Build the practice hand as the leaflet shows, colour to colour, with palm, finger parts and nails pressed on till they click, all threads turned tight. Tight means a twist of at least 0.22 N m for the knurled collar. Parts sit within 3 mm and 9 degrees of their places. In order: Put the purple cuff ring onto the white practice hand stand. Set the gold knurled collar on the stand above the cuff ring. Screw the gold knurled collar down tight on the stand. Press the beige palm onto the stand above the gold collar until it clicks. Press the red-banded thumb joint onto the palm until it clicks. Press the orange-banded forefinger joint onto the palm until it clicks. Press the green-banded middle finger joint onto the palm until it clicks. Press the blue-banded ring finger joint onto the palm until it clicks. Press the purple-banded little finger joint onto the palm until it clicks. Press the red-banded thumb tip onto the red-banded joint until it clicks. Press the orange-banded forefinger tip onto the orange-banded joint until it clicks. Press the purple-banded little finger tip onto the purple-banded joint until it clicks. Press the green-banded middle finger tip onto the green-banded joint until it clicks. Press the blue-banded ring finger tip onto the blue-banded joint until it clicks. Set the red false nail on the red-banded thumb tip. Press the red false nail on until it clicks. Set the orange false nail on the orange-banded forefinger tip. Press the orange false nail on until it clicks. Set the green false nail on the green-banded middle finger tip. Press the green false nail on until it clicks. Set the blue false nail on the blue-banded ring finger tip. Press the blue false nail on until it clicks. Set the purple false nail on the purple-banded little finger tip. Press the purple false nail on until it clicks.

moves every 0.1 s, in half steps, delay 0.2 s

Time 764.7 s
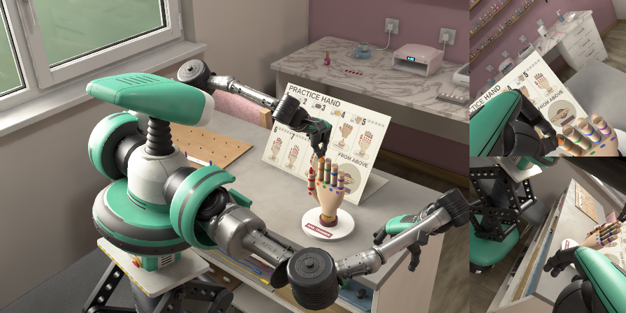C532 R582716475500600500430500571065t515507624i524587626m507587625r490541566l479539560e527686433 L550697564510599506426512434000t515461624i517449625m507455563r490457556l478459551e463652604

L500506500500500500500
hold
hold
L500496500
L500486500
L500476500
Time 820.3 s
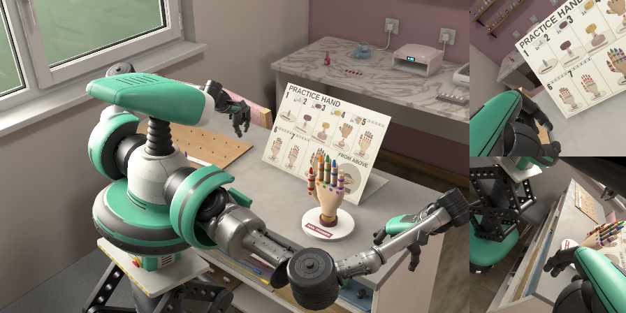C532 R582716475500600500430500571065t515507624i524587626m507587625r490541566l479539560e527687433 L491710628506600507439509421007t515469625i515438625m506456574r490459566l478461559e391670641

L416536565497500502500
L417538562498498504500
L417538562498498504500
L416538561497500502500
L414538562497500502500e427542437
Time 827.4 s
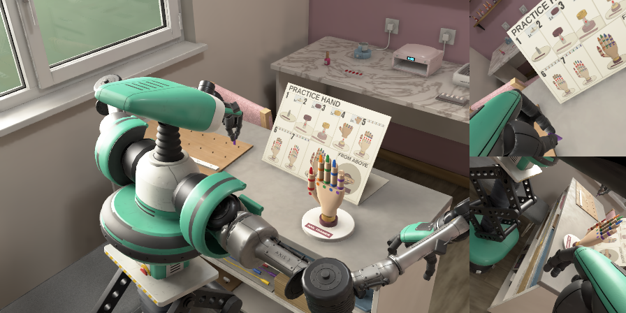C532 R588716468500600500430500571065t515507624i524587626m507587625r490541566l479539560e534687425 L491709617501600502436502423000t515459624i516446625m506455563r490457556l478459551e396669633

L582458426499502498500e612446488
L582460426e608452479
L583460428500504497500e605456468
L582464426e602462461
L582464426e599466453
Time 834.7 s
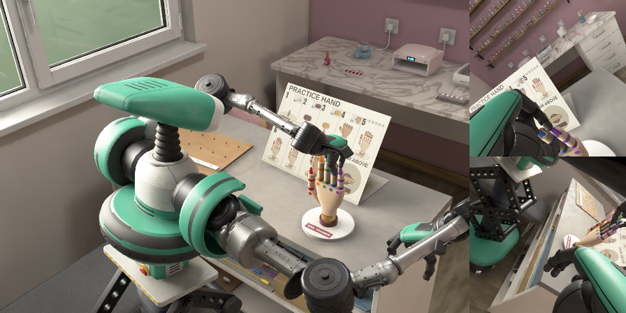C532 R588716468500600500430500571065t515507624i524587626m507587625r490541566l479539560e534686425 L559701548515597518439523424007t515469625i515438625m507456574r490459565l478461559e477656583

L503522500
hold
Li499499502
hold
L501518502
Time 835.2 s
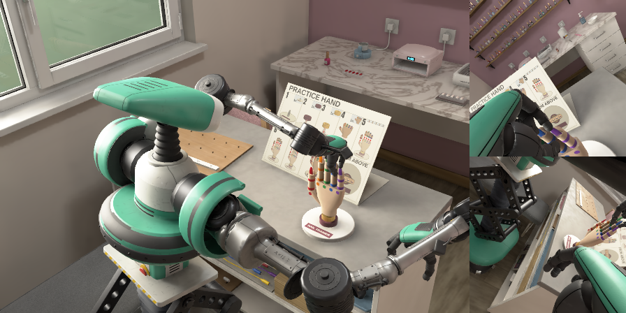C532 R588716468500600500430500571065t515507624i524587626m507587625r490541566l479539560e534686425 L559701548516597518439524424007t515469625i515438625m507456574r490459565l478461559e477656583

L502500503
L497478507i500499500
L479454525496506505500
L453440544494512505500
L433442561490516507500e436460586
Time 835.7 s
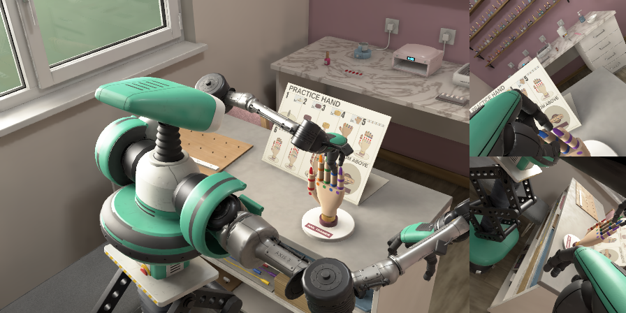C532 R589716468500600500430500571065t515507624i524587626m507587625r490541566l479539560e534687425 L557696550513598517437522425007t515469625i515437626m507456575r490459565l478461559e475654586

L423454568490518510500e417456590
L421468572490520510500e413474592
L422480573491520511500e415500594
L421494574491520511500e414516589
L421506574492520513500
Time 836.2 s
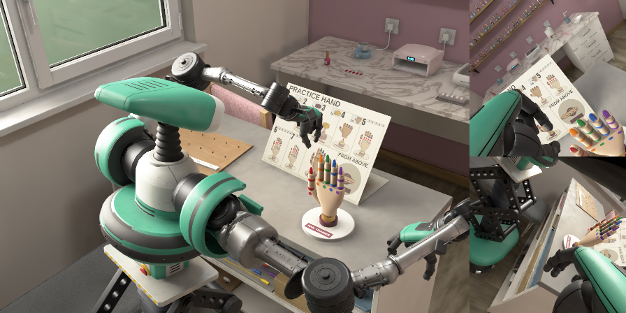C532 R588716468500600500430500571065t515507624i524587626m507587625r490541566l479539560e534687425 L539685567509599508425512435007t515469625i515437626m507456575r490459565l478461559e455647609

L423516570492520513500
L426522565493518510500e419550566
L443520551494514509500e435542547
L462514537497510507500
L483506517498506504500
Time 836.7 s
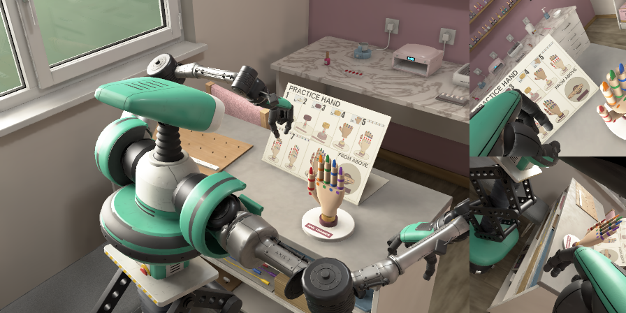C532 R588716468500600500430500571065t515507624i524587626m507587625r490541566l479539560e534687425 L520689584502600501415502448007t515469625i515437626m507456575r490459565l478461559e434657628

hold
hold
hold
hold
hold
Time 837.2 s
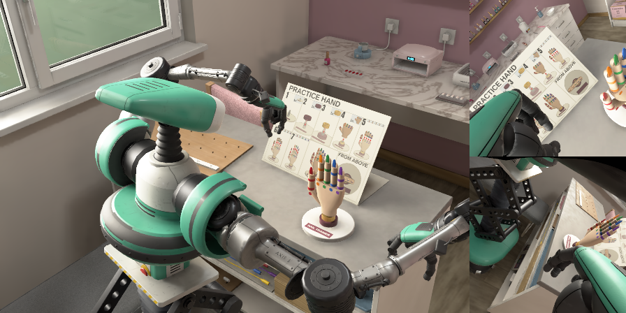C532 R588716468500600500430500571065t515507624i524587626m507587625r490541566l479539560e534687425 L518690586500600500413500450007t515469625i515437626m507456575r490459565l478461559e431658629

hold
hold
hold
hold
hold
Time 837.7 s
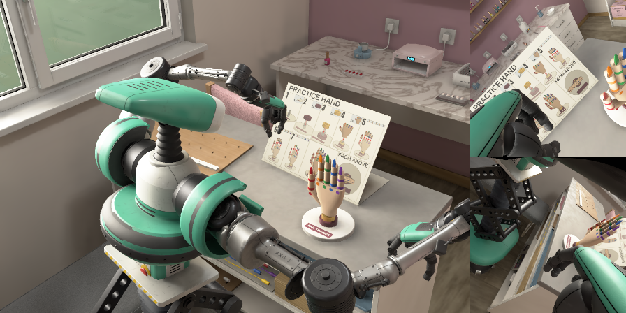C532 R588716468500600500430500571065t515507624i524587626m507587625r490541566l479539560e534687425 L518690586500600500413500450007t515469625i515437626m507456575r490459565l478461559e431658629

hold
hold
hold
hold
hold
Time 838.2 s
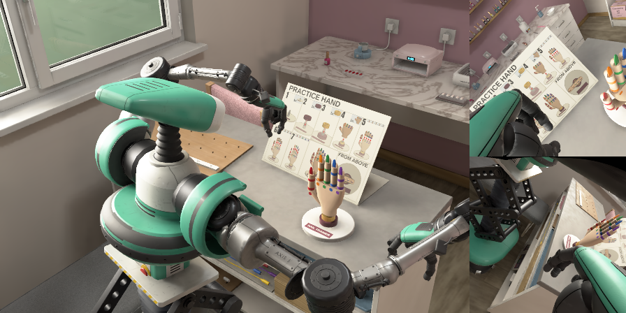C532 R588716468500600500430500571065t515507624i524587626m507587625r490541566l479539560e534687425 L518690586500600500413500450007t515469625i515437626m507456575r490459565l478461559e431658629

done
